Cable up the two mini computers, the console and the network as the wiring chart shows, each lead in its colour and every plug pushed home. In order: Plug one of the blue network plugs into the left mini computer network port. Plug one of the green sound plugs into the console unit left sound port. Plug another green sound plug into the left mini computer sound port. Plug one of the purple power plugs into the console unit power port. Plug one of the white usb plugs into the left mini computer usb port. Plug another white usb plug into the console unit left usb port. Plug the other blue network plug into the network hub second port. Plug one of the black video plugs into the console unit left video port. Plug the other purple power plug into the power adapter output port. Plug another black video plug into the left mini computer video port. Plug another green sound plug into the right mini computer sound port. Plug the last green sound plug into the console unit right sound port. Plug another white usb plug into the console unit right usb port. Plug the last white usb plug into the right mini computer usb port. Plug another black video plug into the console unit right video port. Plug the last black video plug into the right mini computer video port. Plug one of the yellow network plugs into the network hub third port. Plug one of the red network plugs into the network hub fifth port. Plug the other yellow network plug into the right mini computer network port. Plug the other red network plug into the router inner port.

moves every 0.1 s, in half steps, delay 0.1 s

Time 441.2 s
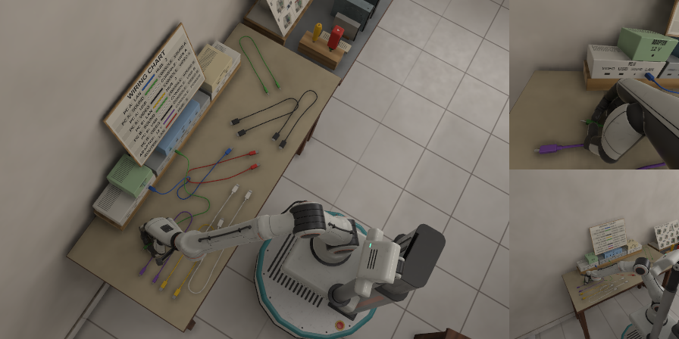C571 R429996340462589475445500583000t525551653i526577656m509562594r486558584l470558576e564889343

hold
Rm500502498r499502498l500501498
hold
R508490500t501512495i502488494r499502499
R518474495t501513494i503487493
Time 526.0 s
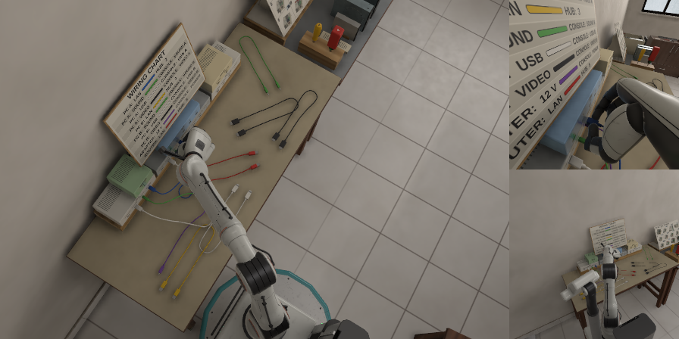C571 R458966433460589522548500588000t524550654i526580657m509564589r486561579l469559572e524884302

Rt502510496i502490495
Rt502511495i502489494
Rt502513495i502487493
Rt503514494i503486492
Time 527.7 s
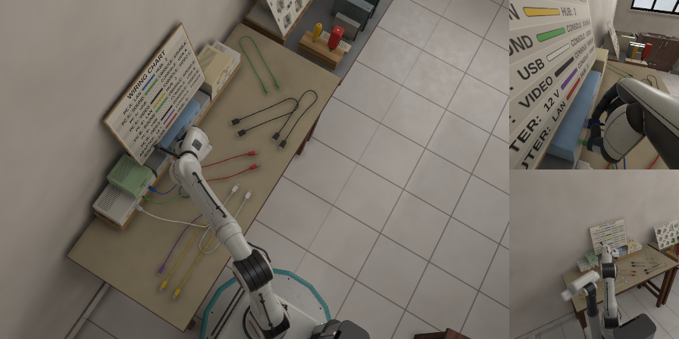C571 R456965435461588526556500583000t519552653i526581657m509564589r486561580l469559573e521886304

hold
hold
R497500500t505515493i503484491
R496500499t500501500i500499500
R494500500500500497500t500499500i500501500
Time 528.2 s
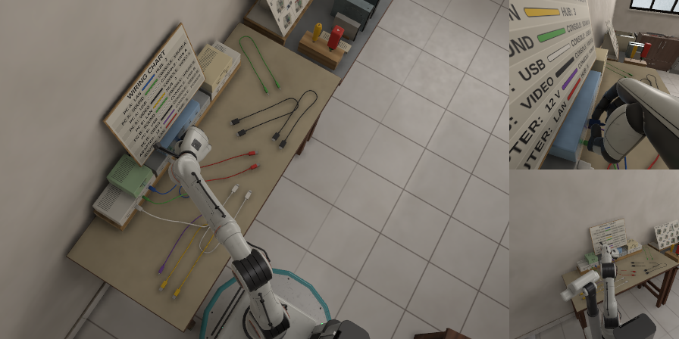C571 R456965435461588526556500583000t518552653i526581658m509564589r486561580l469559573e521886304

Rt500498500i500502500
R500500497t501498500i500502500
R510500493t500497500i500502500
R518502487499504499500t502494500i499507499m500499506r500499502l501498503
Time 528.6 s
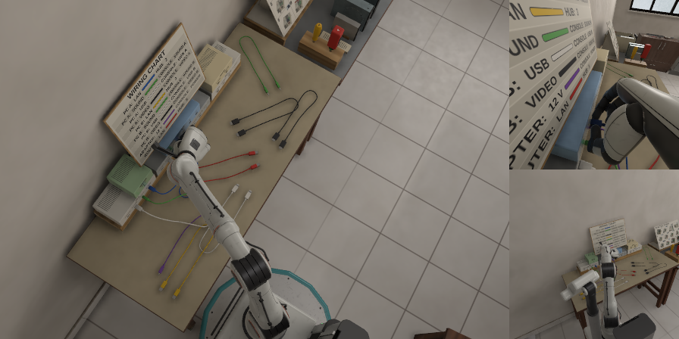C571 R455966435462589526557500582002t518550654i525583658m509564589r486561580l469559573e521886304

R522506482497508497500t504496501i499505499m500499508r500497509l501496505
R515504487t505498501m500500508r500499507l501498507
Ri500499500m499500508r500499503l500499505
Rt502500500m499499507r500500503
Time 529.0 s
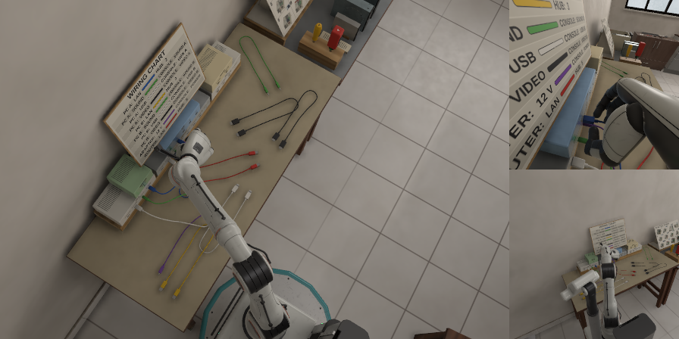C571 R459967432464589527559500580010t522545654i525589657m509563597r486558587l470556578e522885302

Rm500499505l500500502
Rt501503500i501496499m500500504r500499506l501500504
Rt501505500i501494499
hold
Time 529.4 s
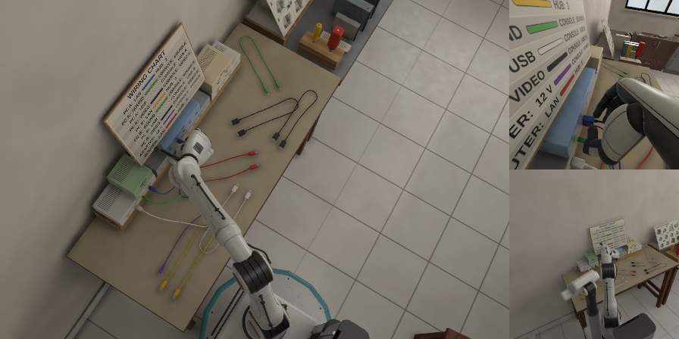C571 R459967432464589527559500580008t524546654i525588657m509562604r486558591l469556582e522885302

Rt500503500i500495500l500500501
Rt500502500i500501500
Rt500502500i500501500
Rt500499500i500497499
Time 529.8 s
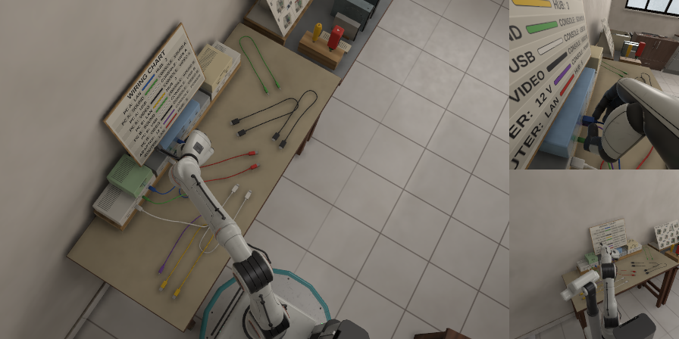C571 R459967432464589527559500580001t525550654i526583657m509562606r486557594l470556585e522885302

Rt500501498i500494498m500500497r500500497l501500498
Rm500499495r500500496l501501496
Rt501503499r500500496
Rm500500495r500500496l501501496
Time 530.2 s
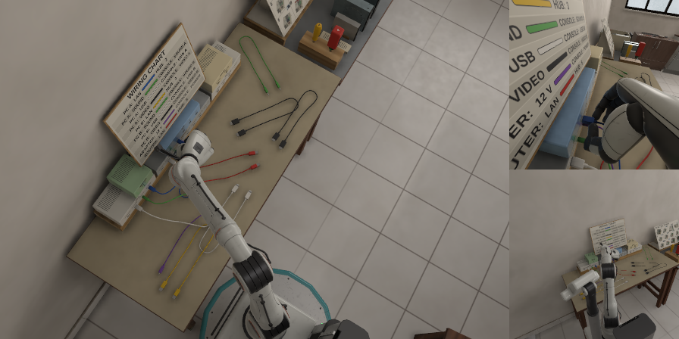C571 R459967432464589527559500580000t525550654i526581656m509562603r486557591l470556582e522885302

Rt500504499m500500495r500500496l501501497
Ri501496499m500500496r500500496l500501497
Rm500500496r499501496l500501497
Ri501495498m500500496r499501496l500501497
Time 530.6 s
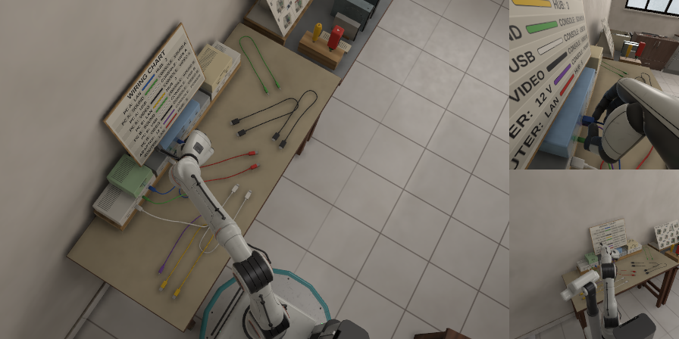C571 R459967432464589527559500580000t524551654i526581656m509562597r486557586l470557578e522885302

Rt501504499m500500496r500501496l500501497
Rm500501496r500501497l500501497
R499498499t501507498i501493497r500502498
R496498502t501513494i502487493m500501500r499502500l501500500
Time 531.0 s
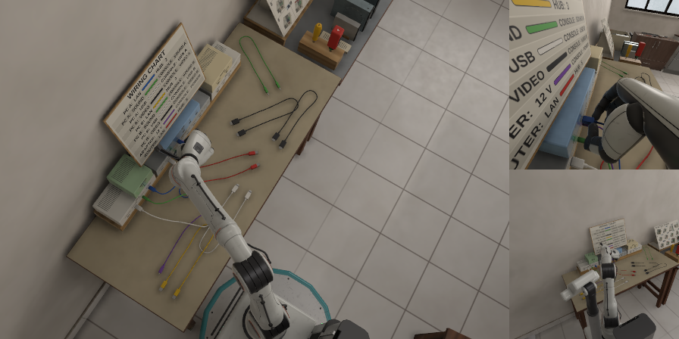C571 R459967432464589527559500580000t525551654i526581657m509562591r486558581l469559574e522885302

R490498505501502499500t503519490i504481489
R486498506501508499500t504522488i505477486m500501500r500501499
R485498505500512500500t505525486i505475484m500501499l500500499
R486498506500512500500t506527484i506473482m500501498r500501498
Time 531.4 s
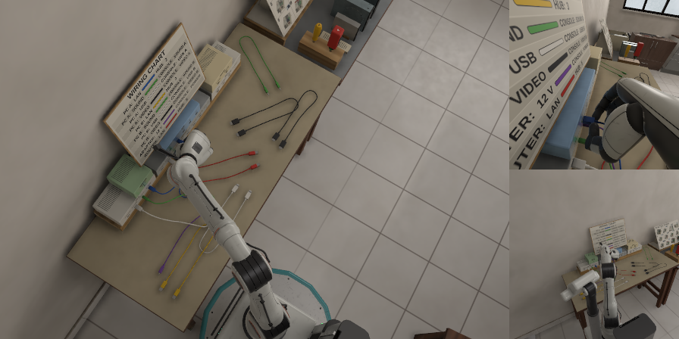C571 R458967433465590528562499579000t523552653i526580656m509563591r486560581l470559574e521886304

R486498506500512500500i506473483
R485498508500512500500t506527484
R483498509501510499500
R483498509501508499500
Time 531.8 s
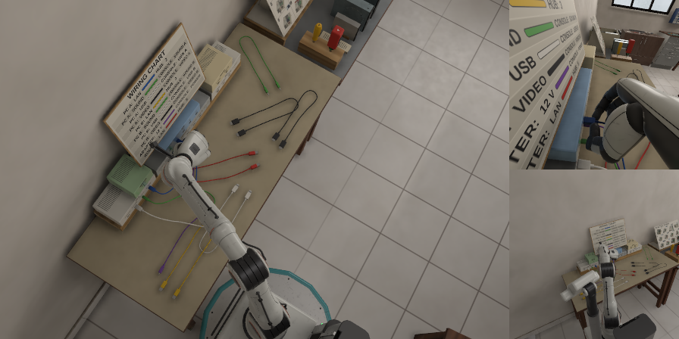C571 R458967433467589531569500572000t521552653i526580656m509564589r486561580l469559573e518887305

R485500508500506497500
R486500509500504497500
R488500507499504499500
hold
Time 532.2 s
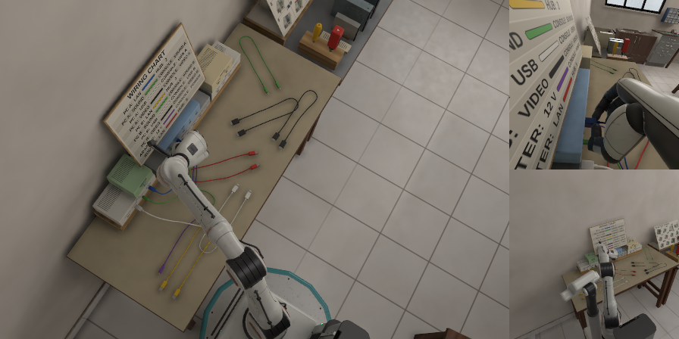C571 R457967433469589533572500569000t518553653i526581656m509564589r486561580l469559573e517888306

hold
R497500500t508520490i504479488
R497500500501500499500t503507497i502492496
Rt499500500i499500500
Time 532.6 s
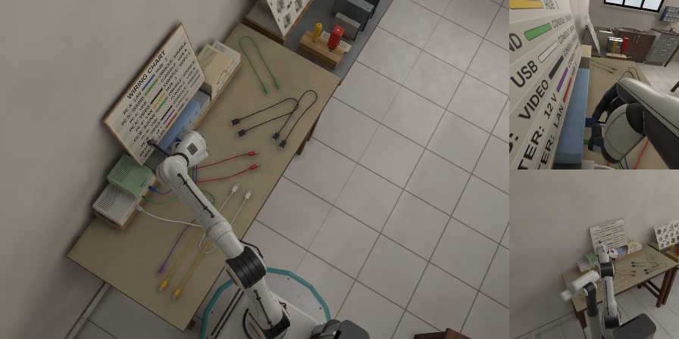C571 R457967433469589533573501568000t518553653i526581656m509564589r486561580l469559573e517888306

Rt499499500i499501500
R499500499t500498500i499501500
R508498494t501497499i500501499
R525482491501498499500t502494500i500505499m500499502r500499502l500499502
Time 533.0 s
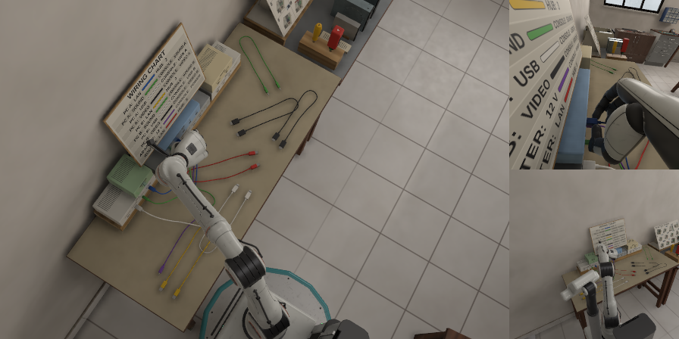C571 R456967434469589533573500568001t517551653i526583657m509564589r486561580l469559573e517888306

R541468492500492500500t504495501i499505500m500499508r500498506l500500504
R561480505500480500500t505497502m500497511r500498505l500498504
R577504523500470500500t504498501m500498510r500498509l502496505
R582520533500466500500t503495501i500505500m500500507l502497505
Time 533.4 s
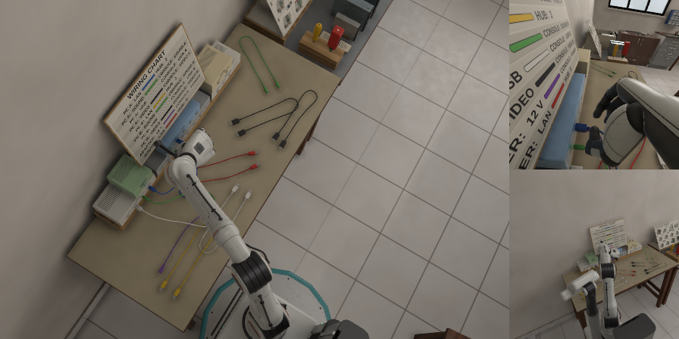C571 R464963433468589531568499573008t521546654i525588656m509562597r486559585l469558576e522885302

R578520534500466500500m500500503r500499506l501499504
R567516530500468500500i500503500m500501503
R563514529501470501500r500500502l500500502
R556510525501474501500l500500502
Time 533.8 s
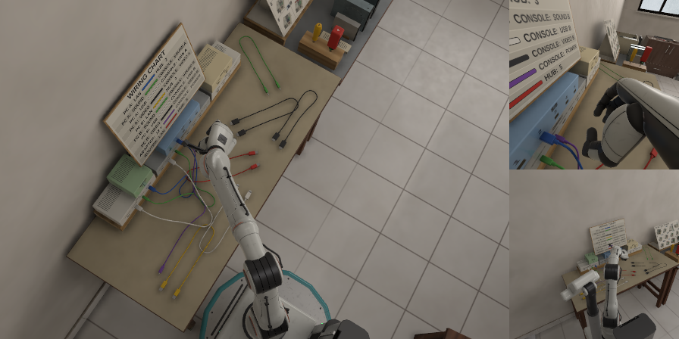C571 R480968440461590521547500588015t524541655i525593657m509561604r486557592l470555582e530884302

R552510524501478501500l500500502
R549508524501478501500
R550510522501478501500
R550510522501478501500l501500501
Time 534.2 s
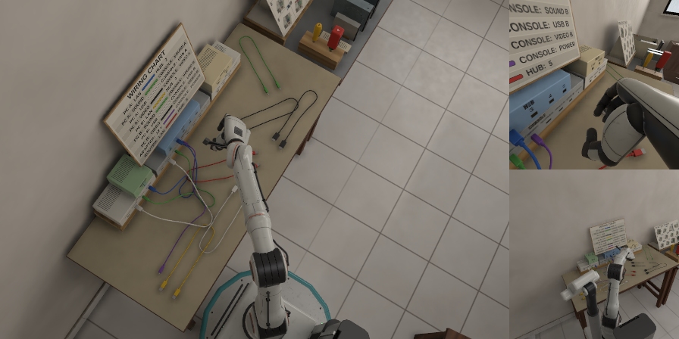C571 R491970445458590513529500596016t524540655i525593657m509562605r486557593l469555584e534885307

R553512525501476501500
R555514527501474501500
R560518529501472501500
R566526532501468501500
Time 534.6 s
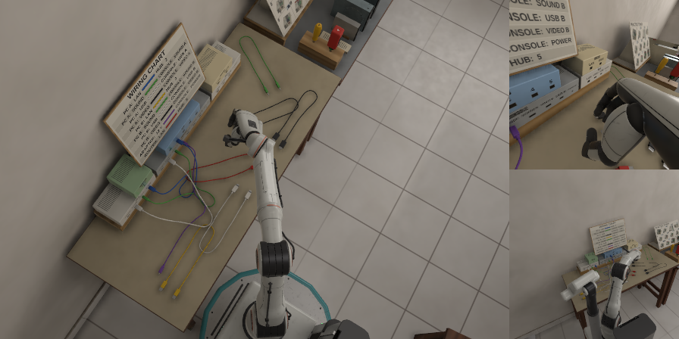C571 R502973450456590505511500599016t524541655i525593657m509562605r486557594l470555585e538888314

R569536535501466501500
R569544535501468501500
R560546529501472501500
R540544519500482503500
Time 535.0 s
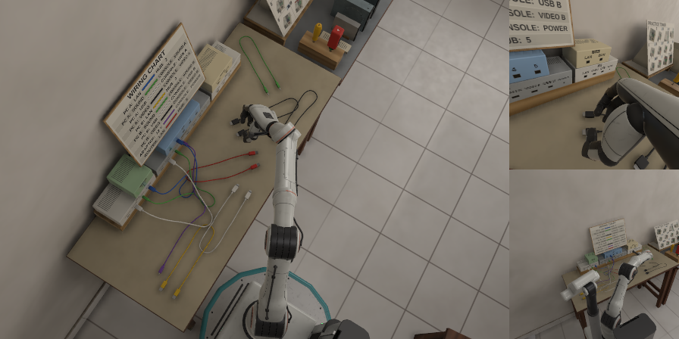C571 R517981457456590494486500599016t524541655i525593657m509562605r486557594l470555585e546897329

R522532509500490503500
R507514501
hold
hold
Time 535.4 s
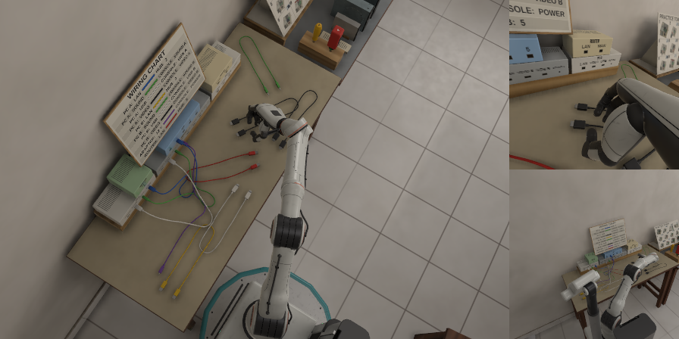C571 R523988460456589490476500597016t524541655i525593657m509562605r486557594l470555585e550904337

hold
R477512495506490500500
R457526493509482503500
R463538493506486503500
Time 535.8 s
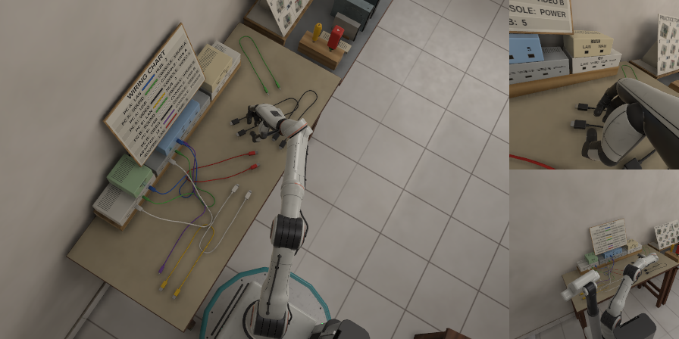C571 R521989460456589490474498596016t524541655i525593657m509562605r486557594l470555585e550905337

R480536495504492501500
R493522496
R500508497
hold
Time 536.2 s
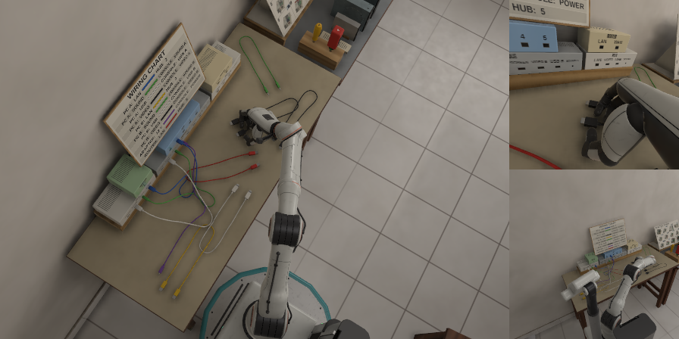C571 R516996459456589489466495594015t524541655i525593657m509562605r486557594l470555585e549907339

hold
Rt500502500i500497500
Rt499504500i500495500
Ri500495500
Rt499503500i500495500
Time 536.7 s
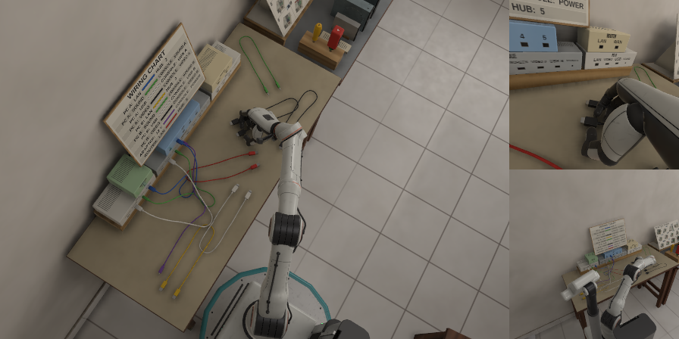C571 R516996459456589489467495594013t525542654i525590657m509562605r486557594l470555585e549907339

R500502500t500502500i501495500
Rt500502500i501495500
Rt500503501i501495500
Rt499499500i500499499
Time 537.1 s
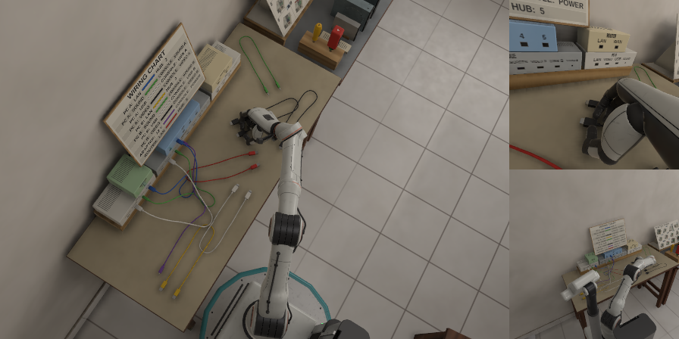C571 R516996459456589490467495594007t525545654i526585657m509562605r486557594l470555585e549907339

Rt499502499i500497498m500500499r500500499l500501499
Rt500506497i501494496m500500495r500500496l500500497
Rt500508497i501492496l501500496
Rt500508497m500500495r500500496l501501496
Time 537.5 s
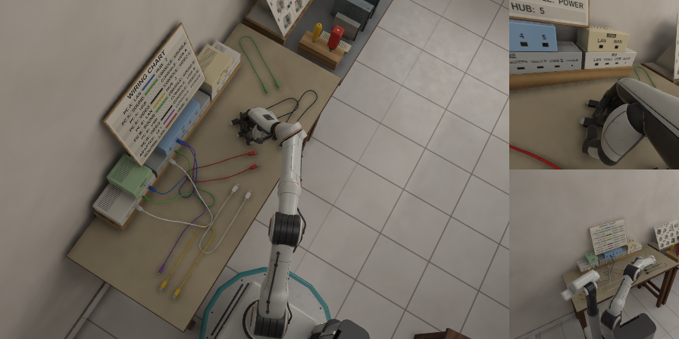C571 R516996459456589489467495594006t525545654i526583656m509562603r486557592l470556583e549907339

Rt500509497i501492497m500500496r500500496l501501496
Rm500500496r500500496l501501496
Rm500500496r500501496l500501497
Rm500500496r499501496l500501497
